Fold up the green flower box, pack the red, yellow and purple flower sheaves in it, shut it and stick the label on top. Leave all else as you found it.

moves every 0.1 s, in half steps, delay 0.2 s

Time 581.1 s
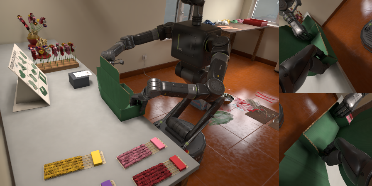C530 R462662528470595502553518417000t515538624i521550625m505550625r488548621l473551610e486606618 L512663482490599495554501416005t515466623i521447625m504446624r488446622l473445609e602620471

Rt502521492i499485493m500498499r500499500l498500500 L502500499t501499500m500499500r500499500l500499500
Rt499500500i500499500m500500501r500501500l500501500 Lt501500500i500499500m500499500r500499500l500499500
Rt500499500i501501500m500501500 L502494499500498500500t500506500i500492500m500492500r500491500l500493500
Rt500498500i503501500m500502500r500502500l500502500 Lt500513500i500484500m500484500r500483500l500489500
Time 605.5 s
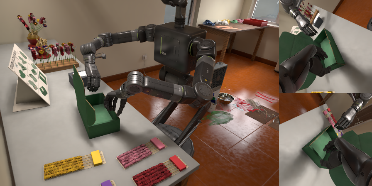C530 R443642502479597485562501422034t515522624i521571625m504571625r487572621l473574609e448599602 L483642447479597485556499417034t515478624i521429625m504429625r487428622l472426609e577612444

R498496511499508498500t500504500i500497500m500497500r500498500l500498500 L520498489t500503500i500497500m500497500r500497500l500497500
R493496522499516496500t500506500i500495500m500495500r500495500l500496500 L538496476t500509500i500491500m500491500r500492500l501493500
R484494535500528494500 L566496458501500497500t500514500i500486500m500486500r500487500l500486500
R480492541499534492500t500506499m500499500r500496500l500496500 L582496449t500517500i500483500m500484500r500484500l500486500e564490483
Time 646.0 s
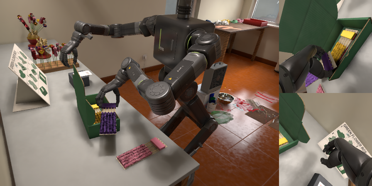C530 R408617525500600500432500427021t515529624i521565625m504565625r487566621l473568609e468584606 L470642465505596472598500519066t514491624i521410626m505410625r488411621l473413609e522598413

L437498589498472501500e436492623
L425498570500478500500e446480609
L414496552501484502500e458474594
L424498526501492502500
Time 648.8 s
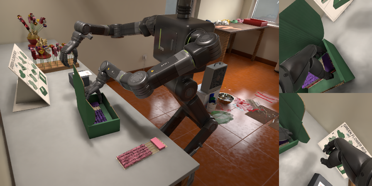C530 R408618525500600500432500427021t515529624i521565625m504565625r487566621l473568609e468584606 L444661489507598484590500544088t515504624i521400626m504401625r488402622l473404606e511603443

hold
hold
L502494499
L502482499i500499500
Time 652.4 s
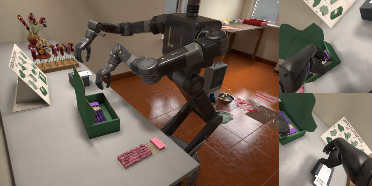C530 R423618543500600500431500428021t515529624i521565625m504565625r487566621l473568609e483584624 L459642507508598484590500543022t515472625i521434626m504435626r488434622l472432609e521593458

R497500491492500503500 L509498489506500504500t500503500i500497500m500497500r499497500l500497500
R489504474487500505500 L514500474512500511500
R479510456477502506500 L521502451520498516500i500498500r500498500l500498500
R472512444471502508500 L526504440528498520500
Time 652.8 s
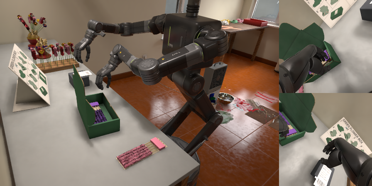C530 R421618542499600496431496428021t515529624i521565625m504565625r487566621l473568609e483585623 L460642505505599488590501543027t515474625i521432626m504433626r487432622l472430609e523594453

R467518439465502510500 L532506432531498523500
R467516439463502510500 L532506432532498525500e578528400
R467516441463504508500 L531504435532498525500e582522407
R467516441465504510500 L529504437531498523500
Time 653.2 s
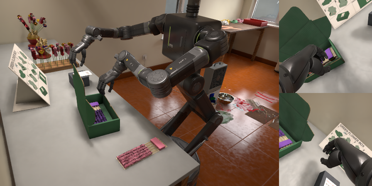C530 R415621529493596475431477431021t515529624i521565625m504565625r487566621l473568609e483592619 L464644494490599507589506545028t515475625i521432626m504432626r488431622l472429609e535600434

R466518438465504510500 L526504447525498519500
R466518438465502510500 L520504459520498514500
R469520434465502510500 L512502479
R474518435467502509500 L506500492
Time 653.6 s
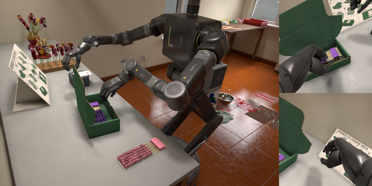C530 R407625517487587453432458440021t515529624i521565625m504565625r487566621l473568609e483600611 L468644484477594524588510547028t515475625i521432626m504432626r488431622l472429609e550603421

R492510439477502506500
R509502451489502504500
R515498470
hold
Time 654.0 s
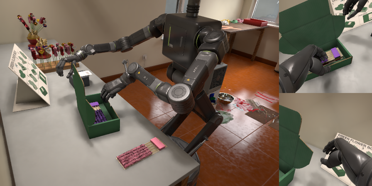C530 R404627505483578440433446449021t515529624i521565625m504565625r487566621l473568609e483607602 L468645483476594525587510548028t515475625i521432626m504432626r488431622l472429609e551604420

hold
R502496499
hold
L503514501t500499500i500501500m500501500r500501500l500501500
L505542502
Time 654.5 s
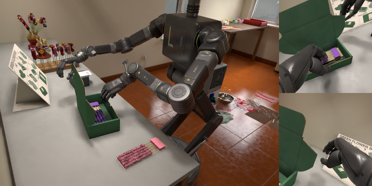C530 R405627503483578440433446449021t515529624i521565625m504565625r487566621l473568609e483607601 L469645483476594525587510548028t515475625i521432626m504432626r488431622l472429609e551604420

L506564504t500498500i500502500r500502500l500502500e512526511
L505568502e512524511
L503558501501500502500t500496499i500502499m500502499r500503500l500503500
L504554499t501487497i500507498m501505498
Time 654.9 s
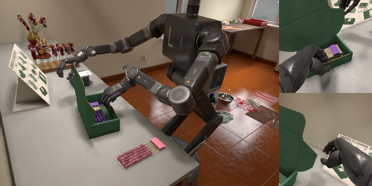C530 R405627503483578440433446449021t515529624i521565625m504565625r487566621l473568609e483607601 L469655484476594525588510547025t515473625i521433626m504433626r488433622l472431609e553608422

L504546499t500498499i500502499m500502499r500503500l500503500
L503538497t501488497i500507499m500503499
L502528499t502479491i499512496m500506498
L502522499t504470486i499516494m501509497
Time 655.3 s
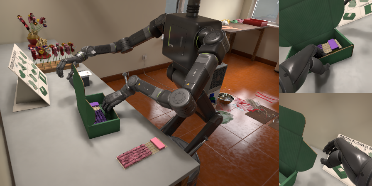C530 R405627503483578440433446449021t515529624i521565625m504565625r487566621l473568609e483607601 L469665484476594526588510547014t515466623i521438624m504436624r488436622l472434609e555612424

R503498497 L502518499t499507503i500496502m500498501r500502500l500502500
R505498490 L501518497t498517506i501493503r500499500l500500499
R510498480 L501518497t498520506i501492503m499494503r500499500l500499500
R516498473 Lt499511503i501496501m500498501
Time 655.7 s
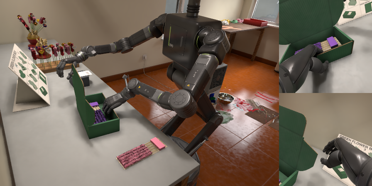C530 R406627503483578440433446449021t515529624i521565625m504565625r487566621l473568609e483608601 L469667483475593525587511547008t515462622i521440625m504438624r488438621l472435609e556613425

R521500476 Lt500502500i500500499
R524500483502504499500 Lt501497499i500501499m500501500r499498501
R526500495502510495500 Li500501500r499497501
R527500506504522492500
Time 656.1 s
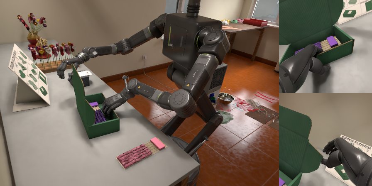C530 R409627499482578440433446449021t515529624i521565625m504565625r487566621l473568609e484610599 L469668483475594524587511547020t515471625i521436625m504436625r488438621l472434609e555613425

R527500510503528490500t502499500
R527500510504528492500 L504512501r499497501
R525498506504524492500t504499500 Lr499496501
R525500506504522492500t504499501e526530485
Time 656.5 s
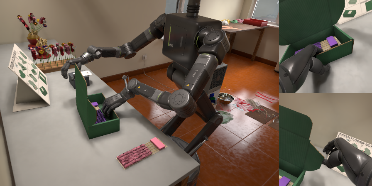C530 R413628501478580445423451459021t512529624i521565625m504565625r487566621l473568609e490618597 L469668483475594524587511547018t515470624i521437626m504437626r488437621l472434609e556613425

R531502504504524492500t505499501e529532480
R542504500505528490500e537538471 Lr499497502
R549502494505532490500t505498500e538542456
R548502486505534490500t505499500 Lr500496502e501498497
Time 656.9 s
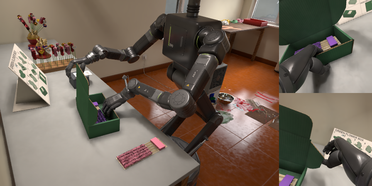C530 R419628503473583451415456471022t513529624i521565625m504565625r487566621l473568609e496624594 L469668484475594524587511547018t515470624i521437626m504437626r487437621l472434609e555614425

R542502481505530490500
R538500476504522492500
R533502472502512495500
R529502467t502499501 Ll501501500
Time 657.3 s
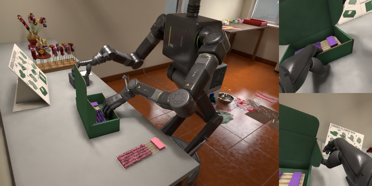C530 R427629501470586459408462488022t516528624i521565625m504565625r487566621l473568609e502631584 L469667483475594524587511547018t515470624i521437626m504437626r488437621l472434609e555613425

R518500473498496494500t502492500i500506500m500507500r500506500l500506500
R505496484492484488500t501484500i500512500m500512500r500512500l500512500 Lr499495502
R492496494485476482500t501482500
R487496500482472479500t501485500
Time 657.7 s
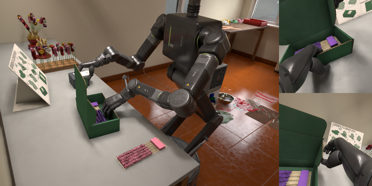C530 R430629496474586457407465486033t517523624i521571625m504571625r487571621l473574610e503631581 L469667483475594524588511547018t515470624i521437626m504437626r488437621l472435609e555613425

R487496500482472479500t501491500 Ll501499499
R489494498482472479500
R489494498482472479500t501499500
R489494498482474479500t501501500
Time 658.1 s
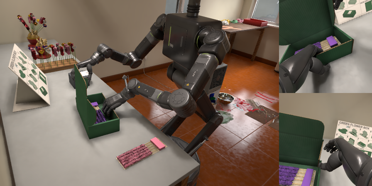C530 R429628495496583444407476472053t516509624i521577625m504577625r487578621l473580609e497627587 L469667484475594524588511547018t515470624i521437626m504437626r488437621l472434609e555613425

R487496498482474477500t501503500
R488496496482474477500t501504500 Lr499494502l501500501
R488496496482472479500t501505500
R490494495482472479500t501506500i500498500m500499500
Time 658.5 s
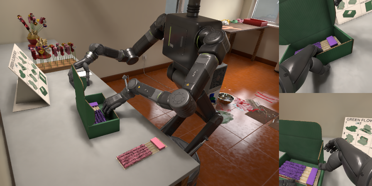C530 R427627495518574436410486458052t515510624i521577625m504577625r487578621l473580609e492622589 L469667484475594524588511547018t515470624i521437626m504437626r488437621l473434609e555613425

R495494491486478484500t501521497i500490499m500495499
R507496485492488490500t502533493i500483497m500491498r500494500l500494500
R516498478t504542486i500477495m500489497
R520498472t505540486i500474494
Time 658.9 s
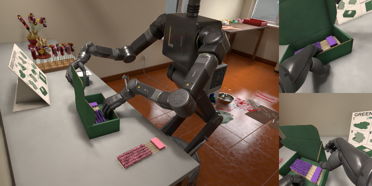C530 R426626494535565433416490446043t513518624i520579625m504572624r487577621l473579609e488619586 L469667483475594524587511547018t515470624i521437626m504437626r487435622l473434609e555613425

R521500470t507538485i500471493 Lr500498502
R523500467i500468493 Lr500499502
R523500467 Li499503499r500500502l499500500
R521498470
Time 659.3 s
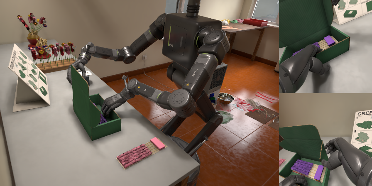C530 R428626490535565433416490447034t509526622i520586626m504565622r487572621l473574609e489620584 L468667482475594523587512548020t515470624i521434626m504436626r487434622l473434609e555613425

R518498473 Li500504498r500499502
R515498476 Li500504499
R511498482
R506498487 Li500504499r500495502
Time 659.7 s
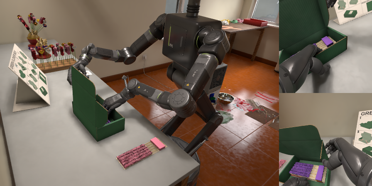C530 R430626486535565433416490447034t508527622i520586626m504565622r487572621l473574609e489620582 L468667482474594523587512548019t515470624i521435625m504437626r487438621l472434609e555613425

hold
Lr500494502
R508498493 Li501504499
Lr500493503
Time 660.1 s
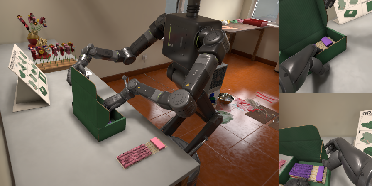C530 R430626485535565433416491447034t509526622i520586626m504565622r487572621l473574609e488620581 L468668482475594524587511548019t515470624i521436625m504437626r488438621l472434609e555613425

Li500505499
R509498497 Li500505499r500492503
R509498501t509526492i501470495m500502501
R507498508t508519494i501473496m500503501 Lr499492503
R501500516t507517496i500475496m500504501 Li500506499r499492503
R496500525t506508499i499480498m500504502r500501500l500501500
R487500536t505498501i498486499m500505502 Lr498491503
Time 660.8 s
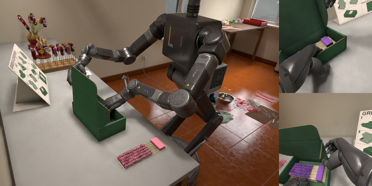C530 R430626486536565433416491446035t510526623i522586626m504567623r487572621l473574609e489620583 L469668483475594524587511548019t515470624i521436625m504437626r488437621l472434609e555613425

R482498546t502485504i500504502m500505502r500502500l500502500
R476500553t500485503 Lr498491504
R473500558t500493501i500503500
R476500546t500498500
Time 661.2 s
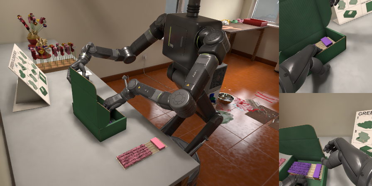C530 R428626493536565433416491446033t515524624i521572625m504573625r487573621l473575609e488619587 L469668483474594524587511548018t515470624i521436626m504437626r488437621l472434609e555613425

R488500525
hold
Li499506498r498490503
hold
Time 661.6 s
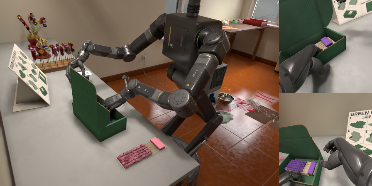C530 R424627501536565433416491446038t515520624i521573625m504574625r487574621l473576609e488618590 L469667483474594524587511548018t515470624i521436626m504437626r488437622l472434609e555613425

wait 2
R497498497502502506500t500505500i500496500m500495500r500495500l500496500 L505516502r499489503
R491498492505504513500 L505520502
R483498489510508522500t500505500m500495500r500495500 L505524502i501506499
R478498484512510528500t500504500i500496500m500495500r500495500l500496500 L505526502
